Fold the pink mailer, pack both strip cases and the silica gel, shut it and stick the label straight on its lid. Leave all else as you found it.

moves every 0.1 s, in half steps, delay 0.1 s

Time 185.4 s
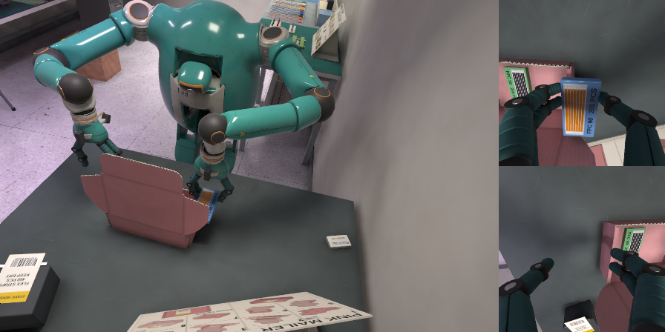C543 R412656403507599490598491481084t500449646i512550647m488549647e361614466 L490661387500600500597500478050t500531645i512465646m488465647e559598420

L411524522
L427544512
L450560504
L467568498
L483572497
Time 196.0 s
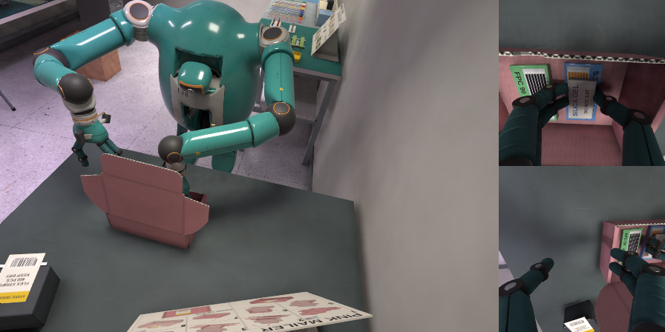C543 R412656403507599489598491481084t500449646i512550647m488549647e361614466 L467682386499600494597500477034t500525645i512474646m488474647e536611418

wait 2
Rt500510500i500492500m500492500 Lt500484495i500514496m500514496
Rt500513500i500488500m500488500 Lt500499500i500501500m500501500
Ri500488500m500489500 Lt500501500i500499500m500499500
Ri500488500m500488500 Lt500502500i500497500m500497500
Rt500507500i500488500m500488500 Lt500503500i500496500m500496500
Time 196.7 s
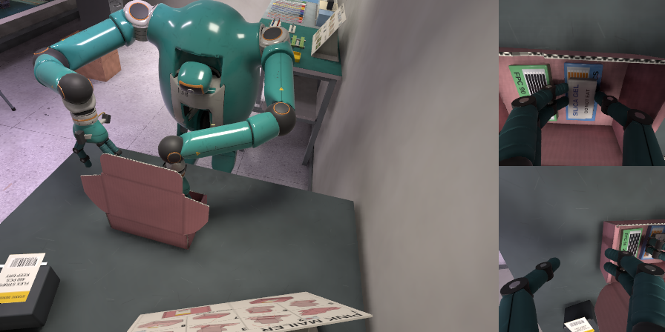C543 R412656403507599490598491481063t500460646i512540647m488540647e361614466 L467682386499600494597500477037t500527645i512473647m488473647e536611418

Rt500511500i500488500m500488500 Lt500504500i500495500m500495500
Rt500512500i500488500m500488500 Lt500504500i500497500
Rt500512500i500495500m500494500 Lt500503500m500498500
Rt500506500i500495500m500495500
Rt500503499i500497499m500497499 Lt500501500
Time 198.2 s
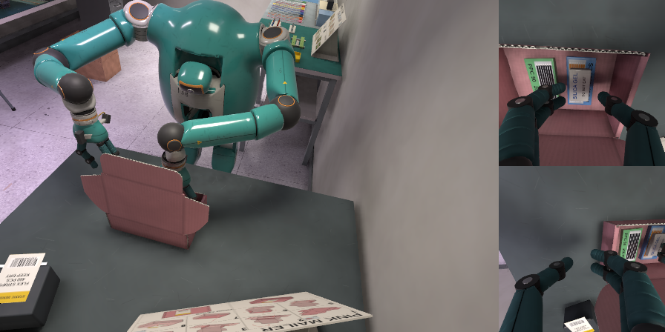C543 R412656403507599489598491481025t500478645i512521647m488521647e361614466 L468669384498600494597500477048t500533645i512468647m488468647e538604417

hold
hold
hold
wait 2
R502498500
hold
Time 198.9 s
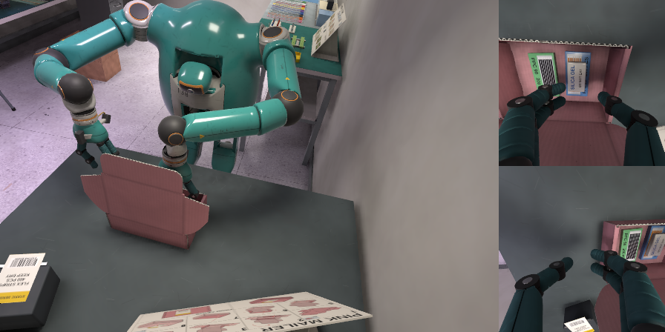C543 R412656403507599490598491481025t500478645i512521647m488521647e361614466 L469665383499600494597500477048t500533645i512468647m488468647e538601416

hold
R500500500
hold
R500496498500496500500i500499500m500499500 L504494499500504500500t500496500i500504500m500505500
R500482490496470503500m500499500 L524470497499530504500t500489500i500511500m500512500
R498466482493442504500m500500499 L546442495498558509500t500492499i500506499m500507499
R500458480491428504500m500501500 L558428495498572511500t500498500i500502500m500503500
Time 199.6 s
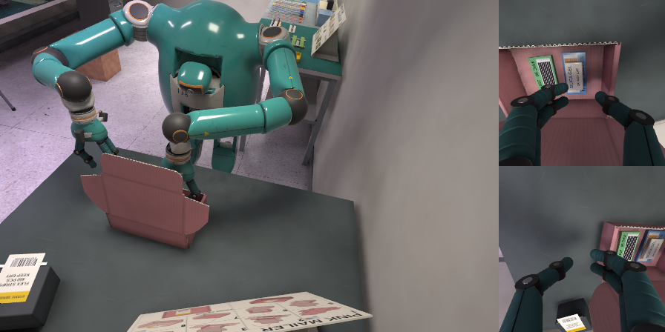C543 R412654402507599489599491490025t500478645i512520646m488520647e362613465 L471662382497600494595501469039t500528645i512472647m488472647e541600416

R500458480493426505500m500501500 L558428493498574511500t500497499i500503499m500503499
R500458478493426505500 L548432486495574507500t500485496i500512497m500512497
R500458478493426504500 L541436480493574505500t500498500i500503500m500503500
R498458480491426504500 L529442472490574502500t500495499i500504499m500505499
R498458480491426506500 L524446465485574499500t500505503i500497502m500497502
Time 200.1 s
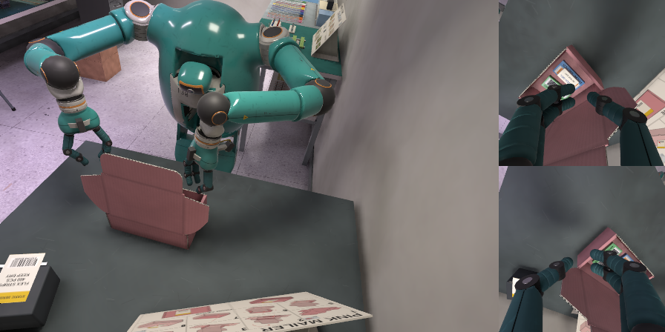C543 R412642396512599488580498560025t500478645i512520646m488521646e363605462 L485642379485599497548505413019t500518644i512481645m488482646e557592419

R500458478491426506500 L519446462484574499500t500503502e498470500
R501460475493428504500 L516452458484570499500m500497501e494472499
R506460470493436504500 L507472444488552500500e474484493
R514468458494448503500 L495498434492532500500t500501500
R526484436496468503500 L493518453496516499500
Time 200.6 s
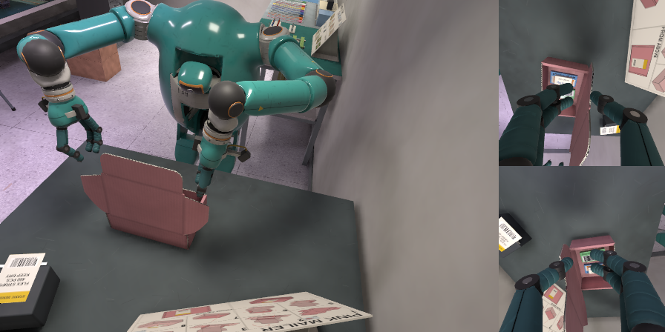C543 R413631389515598488529507596025t500478645i512520646m488521646e366598457 L489631366482598495493493400025t500521646i512479647m488480647e556586419

R532500422 L496530480
R522516447 L501542494
R508528480 L499548496
R497544496 L498546498
R497552496 L498534498
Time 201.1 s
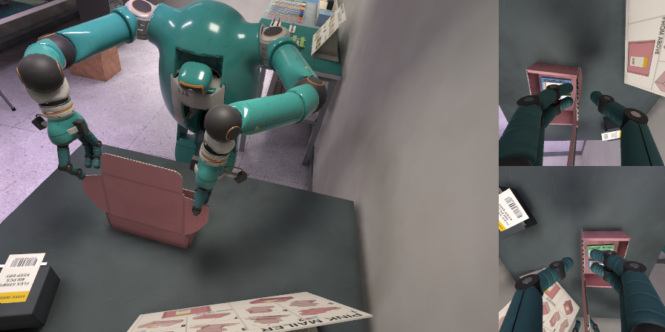C543 R418634377515598489519508598025t500478645i512520646m488521646e379595449 L488641361482598494488492401026t500522646i512479647m488479647e551590417

R499546496 L500520498
R501534496
R500518498
hold
hold
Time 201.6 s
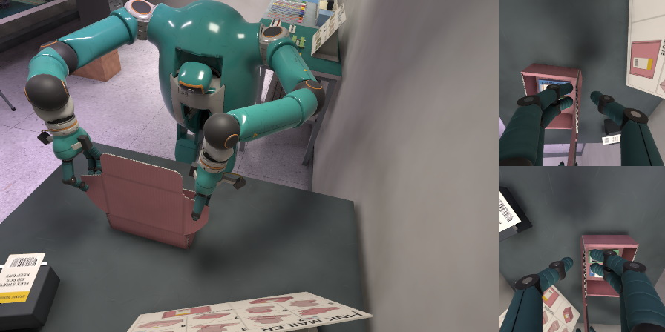C543 R418643376515598489520508598025t500478645i512520646m488521646e379601449 L488645361482598494488492401026t500522646i512479647m488479647e551593417

hold
R503502504500510500500t500504500i500496500m500496500 L500502502500490500500t500495500i500505500m500505500
R504502507500518500500i500495500 L499502506500482500500
R501502506500516500500t500504500m500495500 L499502506500486500500t500495500i500506500m500505500
R500500502500510500500t500504500i500495500m500495500 L500500502502492500500t500495500i500506500m500505500
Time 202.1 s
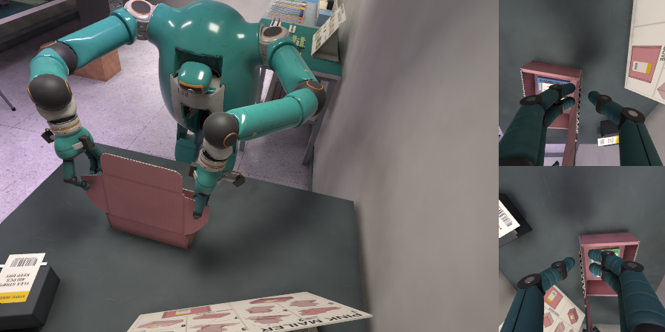C543 R418643377514598488528508596018t500481645i512517647m488518646e378602450 L488645362483598492496492400018t500518646i512483647m488483647e551593417

R500500502500508500500t500504500i500495500m500496500 L500500500502492500500t500495500i500506500m500505500
R500500502500510500500t500504500i500495500m500495500 L500500502500490500500t500495500i500506500m500505500
R501500504500514500500t500504500i500495500m500495500 L501500504500488500500t500495500i500506500m500506500
R503500506502518500500t500504500i500495500m500495500 L499500506502482500500t500495500i500506500m500506500
R505500507502530502500t500504500i500495500m500495500 L497502507504472497500t500495500i500506500m500506500
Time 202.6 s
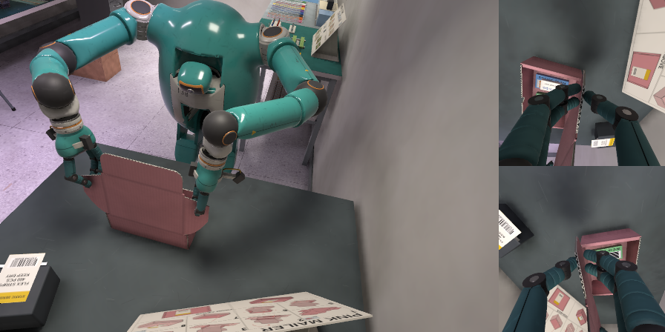C543 R418643377513598486536508593007t500487645i512511647m488511647e377602450 L488645362484598492504492400004t500511646i512490647m488489647e552593418

R508500509504542501500t500499500i500495500m500495500 L498502509504462497500t500494498i500505498m500505498
R510502510504552501500t500501500i500499500m500498500 L494502511504452497500t500483490i500512493m500515492e498490498
R513502512506560501500t500513494i500492496m500492496 L491502514506444499500t500473482i500520488m500523487
R516502511508568500500t500526486i500484491m500485492e515496491 L487498515508438498500t500471480i500521487m500526485
R520500508508574500500t500533479i500479487m500478487 L484496513509434496500i500522487
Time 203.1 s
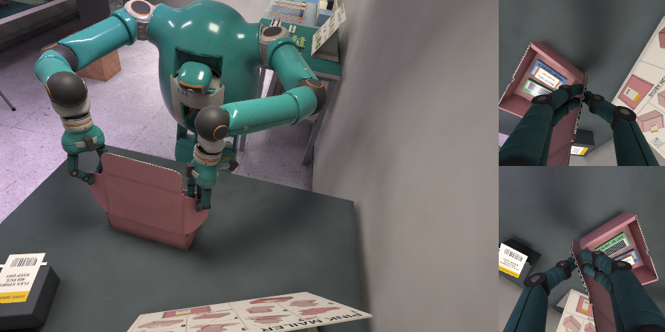C543 R420643380507599486570505571002t500487646i512504646m488507647e378603450 L487646365489599490541495409000t500508645i512495646m488492647e551592417

R524498506508574500500t500530481i500483490m500477487 L484496511509432496500t500471481m500525487
R525498503510574500500m500478488 L482500512510430498500m500524487
R524498499512576498500i500482490 L479498508510430498500
R524496497510576498500m500479489 L477498507512432498500
R524496495510572498500i500482489 L476498505510434498500
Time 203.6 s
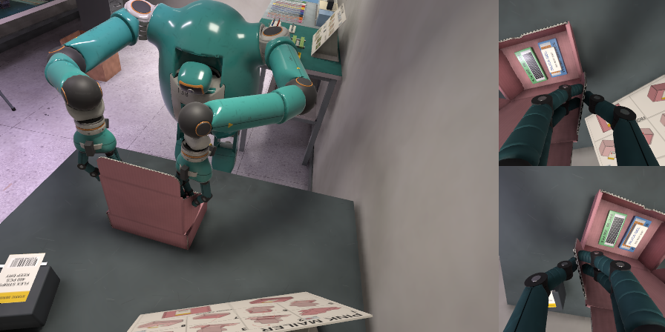C543 R426644381500600494600500504000t500490645i512501644m488506645e385602446 L483645368498600495590500456000t500507645i512495646m488493646e544592416

R521498494508568498500 L478498502508436498500
R519498492504560499500 L482498502506446499500e473494497
R515498493500548500500 L486500503502456500500e485494499
R511502506490532502500 L492504512491472504500e519500502
R510508518478516504500 L501508524479484506500
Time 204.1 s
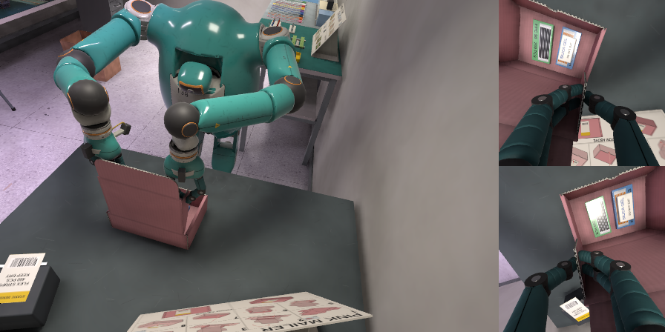C543 R430643380499600498588500452000t500490645i512502644m488505645e393602443 L478645368500600498600500504000t500507645i512495646m488493646e537591415

R510516533467506507500t500525486i500485492m500484492 L507516535467494509500
R510524541457502510500t500521489i500488494m500487494 L510524543459498510500
R509532545451498512500t500524487i500486492m500485493 L511532547453502511500
R509538545448496514500t500527484i500483490m500482491 L513540546449504510500
R508546541448496516500t500530482i500481489m500480490 L512546542447504510500
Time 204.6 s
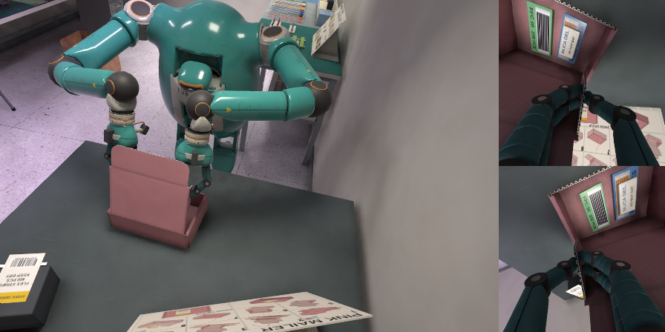C543 R433648389491592462586488451000t500490645i512502644m488506645e380612451 L480650378491592462599511505000t500507645i512495646m488493646e556594419

R507550537446496517500 L512552538447504510500
R504552530448494516500 L510554531447506508500
R503552524452494518500t500529482e487542529 L509554525448506506500
R502548518457494519500 L506550519454506503500
R500540512463494518500 L506542511462504501500
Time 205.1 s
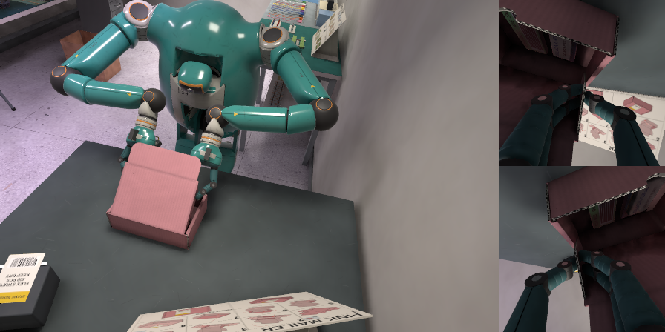C543 R434660398482563425591481462000t500490645i512502644m488506645e373625461 L483662386482563424598519492000t500507645i512495646m488493646e566608424

R500532508472496514500 L504534507469504500500
R501524504480496510500 L503526504478502500500
L502516500487502498500
R500506500 Lm500523488
hold
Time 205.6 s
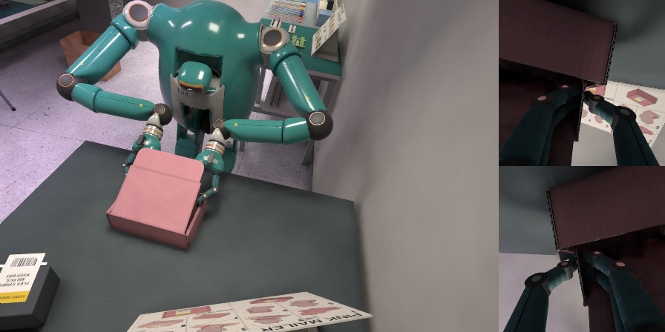C543 R434666400480545413593482469000t500490645i512502644m488505645e373631465 L483667388478545413597518485000t500507645i512495646m488493646e567620428

hold
Ri500480488m500481490
R499492496506500501500t500516492i500490494m500490495 L499496494506500497500t500484492i500512495m500512495
R498480492518500498500t500499500i500499500m500499500 L500482490517500493500t500501500i500501500m500501500e497462484
R496470491526498499500t500499500i500501500m500501500 L500472488524502487500t500501500i500499500m500499500
R494470489529494502500t500498500i500503500m500503500 L501472485526506485500t500502500i500497500m500498500
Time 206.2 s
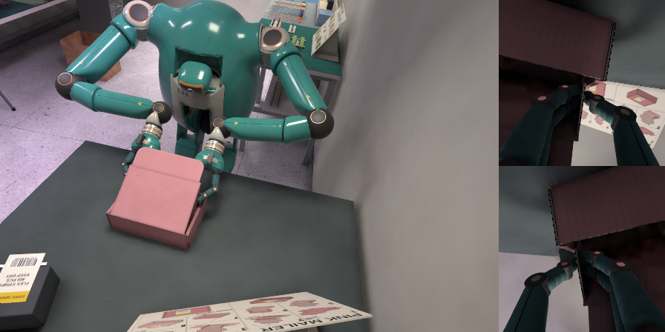C543 R434664399480550416593484468000t500488645i512502645m488506645e373630464 L483666388479550416598516486000t500509645i512494646m488492646e567616427

R494472491529492504500t500498499i500504500m500504500 L501474485525508483500t500502500i500496500m500496500
R495476493525492505500t500493499i500512501m500510500 L502476487521508484500t500507500i500490500m500491500
R496478499519492504500t500482500i500521502m500518501 L503476495515508485500t500515499i500485500m500487500
R497476507515492505500i500521502m500518501 L505474505510508488500
R500478510511494504500t500491501i500515501m500513501 L504478509507506493500t500507500
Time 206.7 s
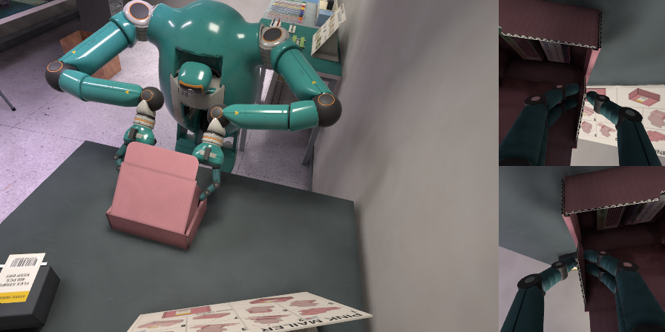C543 R433658398483568428596495472019t500479645i512514646m488516646e371620460 L484659386483568429598505482016t500518645i512485646m488484646e567603423

Ri500508500m500507500 L503490506
R500498500
Lt500499500
hold
R502488512e497488496 L502486512502500498500
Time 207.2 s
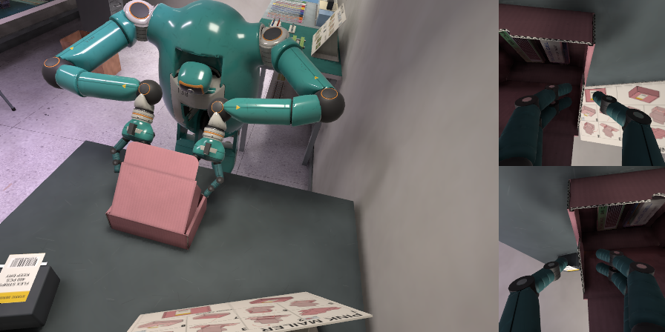C543 R433655399484571431597498475042t500470646i512529646m488529646e370617459 L485657387483571431598503479030t500525645i512477646m488477646e567600423

R506464531502498502500 L506464531504502497500
R508452541504498501500 L510452541502502498500
R507458537 L510458539
R490474531 L521476524
R462490524 L545490503
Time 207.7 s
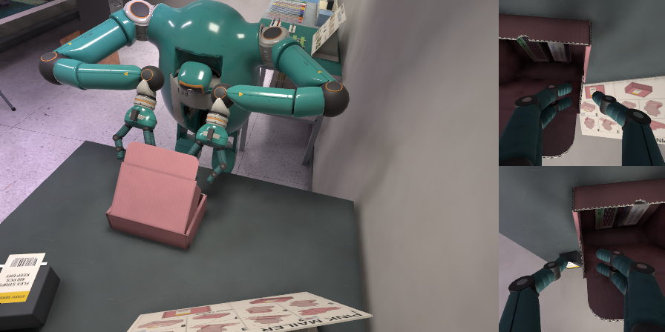C543 R434647406484572432597498476042t500470646i512529646m488529646e370613458 L486648394484572432598502478030t500524645i512477646m488477646e569595423

R437484523505514493500 L556502495512494510500e567476538
R425462523513542481500e458450525 L548508497532486528500
R428440516519562472500e467406510 L538510499547478542500
R438434506520568468500e475384509 L536512499552476547500
R464432491522568465500e494384499 L536514499552476549500
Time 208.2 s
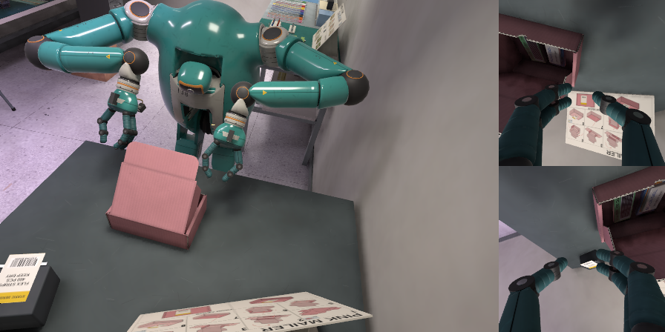C543 R419638413477579443587490451042t500470646i512529646m488529646e360602464 L498648395476580446597522490030t500524645i512477646m488477646e585589434

R494434471522568467500e524390479 L535512499552476549500
R517432454522568467500e546402466 L536512499552476547500
R524432448520568468500e554430465 L536512499552476547500
R540450445519562470500e562452461 L525516501552476549500
R562478441517554472500e577476448 L503520504552476549500
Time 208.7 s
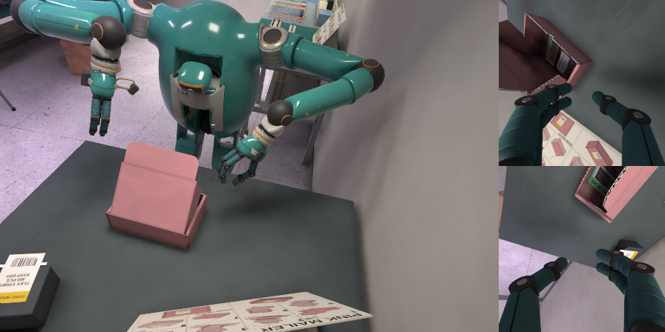C543 R417621405479595476536484408042t500470646i512529646m488529646e366575459 L507652396448583478577556531030t500524645i512477646m488477646e598586448

R579500434514548477500e590498441 L491526506552476547500
R588510430512546479500 L485526507552476547500
R589512436510542480500 L483524507552474549500
R589520444511536482500 L482528510552474549500e501588516
R588536460506526487500 L482528510550476549500e499608527
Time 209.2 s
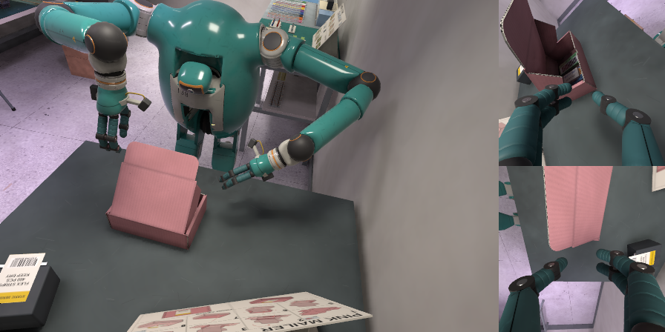C543 R438619389494600497489496401042t500470646i512529646m488529646e391574445 L505658397419559497538557573030t500524645i512477646m488477646e601599450

R588558481501512494500 L484528511550476549500e494622540
R567556497 L484528511552476549500e485628550
R531526502 L482526512552476547500e477628558
R504506501 L485522509540480537500e476600552
L493512504520490518500e485550527
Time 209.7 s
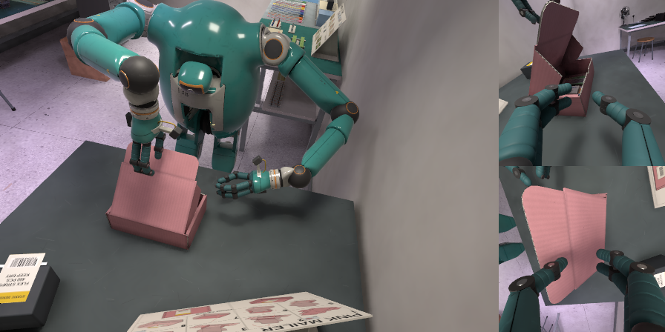C543 R457630384500600500477500403042t500470646i512529646m488529646e407580440 L500664400402520495500522597030t500524645i512477646m488477646e598630461

R500498498500500500500
hold
R500502500
hold
L494500501
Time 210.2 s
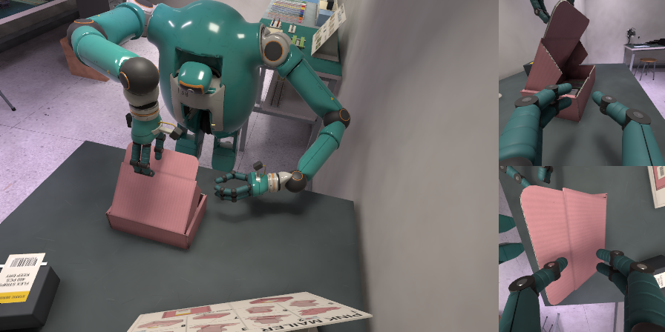C543 R457630384500600500477500403042t500470646i512529646m488529646e407580440 L499665401401512492494513599030t500524645i512477646m488477646e596636465

L473504499e485520499
L451508498e469538496
R500500500 L438508496e462542493
L440508494500498500500
R501502506 L456512494
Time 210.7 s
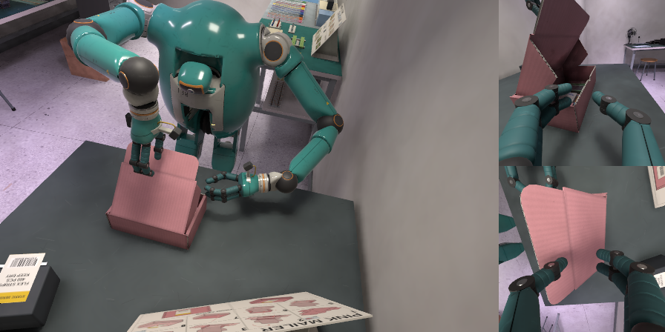C543 R456630384500600500477500403042t500470646i512529646m488529646e407580440 L490667400401512492494513599030t500524645i512477646m488477646e590643464

R504502511 L476512492
R505502513 L488508490
R504502511 L492506489
R502502508 L495504493
hold
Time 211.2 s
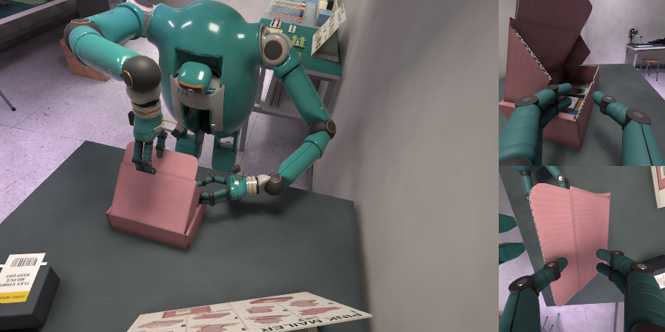C543 R457630386500600500477500403042t500470646i512529646m488529646e405581440 L483669398401512492493513599030t500524645i512477646m488477646e585646461

hold
Lm500499501
R500502502 Li500499500
R503510514496500501500
R505518527492500502500t500499500
R509530533488500502500
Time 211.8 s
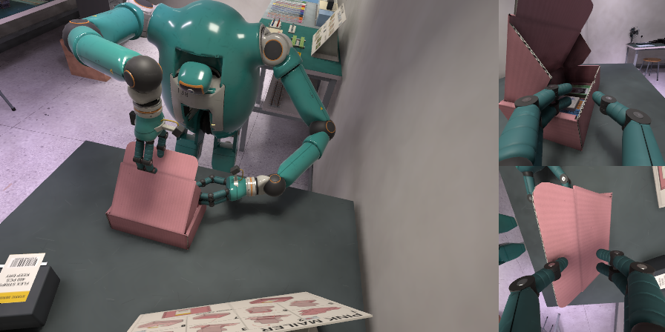C543 R457631388500600499477499403041t500471646i512529646m488529646e404581440 L482669398401512491493513599030t500524645i512478646m488477647e585646460

R509538533486500503500t500496500 Li500498501
R507542527487500505500e476510505 Li500496501
R503542518489498504500t500493501 Li500494502m500502500
R502540508488498502500t500491502 Li500492502m500503499
R500540500486500503500t500490502 Li500490502m500504499
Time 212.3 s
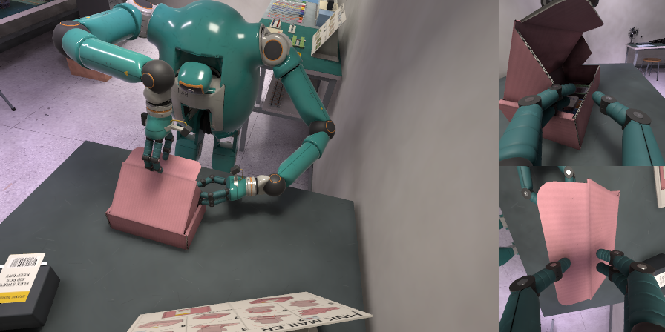C543 R459639395497599487478487403037t500475644i512529646m488529646e397584441 L483670398401512491493513599029t500524645i512483646m488474647e585646461

R499538494486500503500t500490502 Li500490502
R498534490491500504500t500492502 L499498496i500489501m500504499
R495528485493500504500 Li500490501m500505499
R495524483494500501500t500503500i500497500m500497500 Li500489501
R495518487t500507499i500495500m500495500
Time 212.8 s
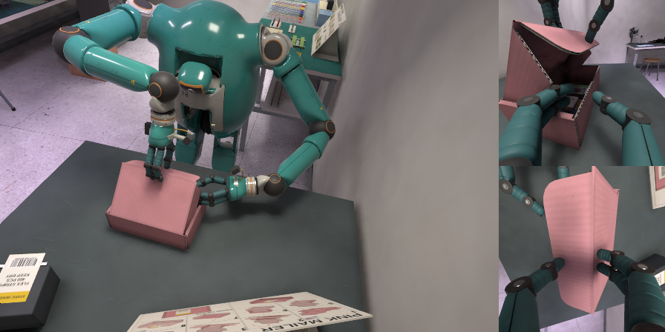C543 R459646393495597478478477405048t500465646i512530646m488530646e396587441 L482669398401512491493514599030t500524645i512480646m488475647e585646461

Rt500508498i500495499 Li500489502m500506499
Li500489502
Rt500507499 L499498496500500500500
R497510496 Lm500506499
R495512493500502502500i500496500
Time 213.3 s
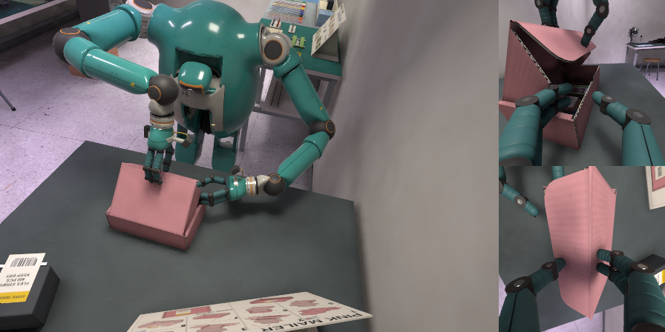C543 R458647392495597476478476405045t500467645i512529646m488529646e396588441 L482669398401512491493514599031t500524645i512477647m488476647e585646460

R492514489500504500500
R491518485506504499500
R491522483512502498500i500498500m500498500
R493522483516500497500 L501500496i500492500
R493520483516500497500
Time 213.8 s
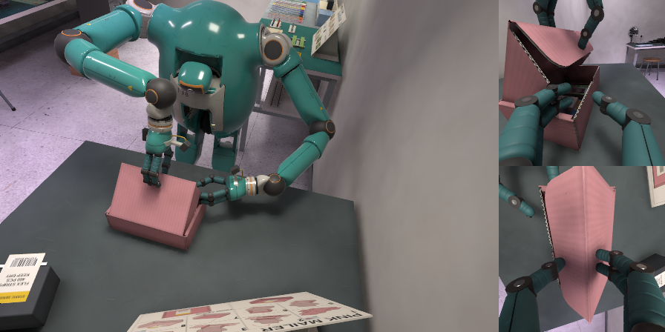C543 R458649390495598479476479405044t500466645i512528646m488528646e397589441 L482669398401512492493514599030t500524645i512476647m488478647e585646460

Li500493500m500503499
hold
Rt500507499
Lm500502499
Li500494500
R495510495 L502498500500502500500m500501499
L507494503i500494501m500501500
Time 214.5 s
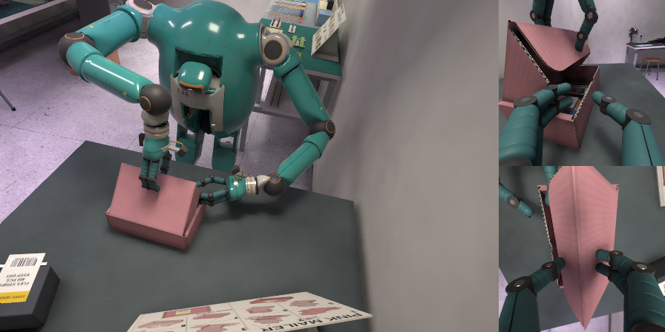C543 R457650388497599485476485404044t500467646i512528646m488528646e398590441 L482669398401512492493514599030t500524645i512476646m488479646e585646460

L511492506500502500500
R498512498500500502500 L518490507i500497501m500500501
R498514500496500503500 L534490506m500498501
R499516504493500504500 L552490504i500501500
R498524511481500506500 L578482503i500505499e535484534
